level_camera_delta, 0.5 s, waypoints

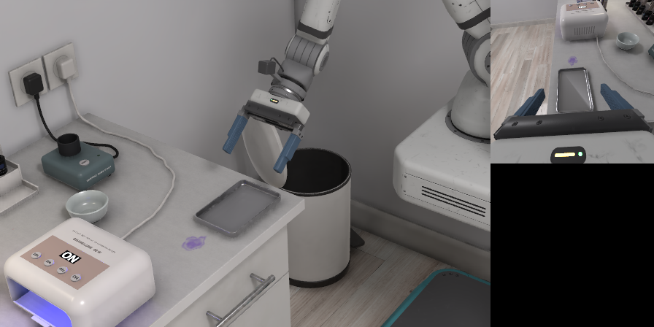R -31 811 1290, -49 62 -61, -78 0 63, 110. Camera 1656, -3 54 84, 100 6 0

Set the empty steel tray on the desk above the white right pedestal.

R503493504500500500500
